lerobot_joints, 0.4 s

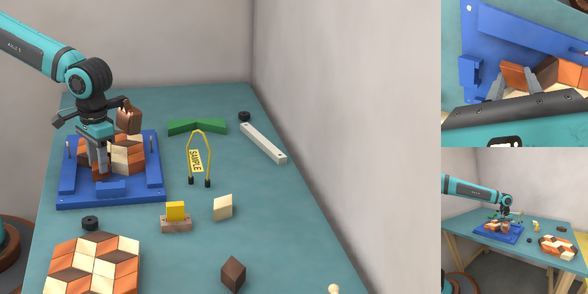R joints 52 -7 114 0 72 -67, 381 -407 53, 0 -1 -100, -26 97 -1, 40. Base. Camera 111 -1746 757, 37 82 -44, 91 -41 0
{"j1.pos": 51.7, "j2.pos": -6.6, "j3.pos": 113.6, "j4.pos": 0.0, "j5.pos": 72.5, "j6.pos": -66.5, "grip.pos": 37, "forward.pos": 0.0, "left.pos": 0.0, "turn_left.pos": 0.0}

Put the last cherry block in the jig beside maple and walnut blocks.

{"j1.pos": 51.9, "j2.pos": -6.5, "j3.pos": 113.7, "j4.pos": 0.0, "j5.pos": 72.5, "j6.pos": -66.6, "grip.pos": 50, "forward.pos": -0.1, "left.pos": 0.1, "turn_left.pos": 0.0}
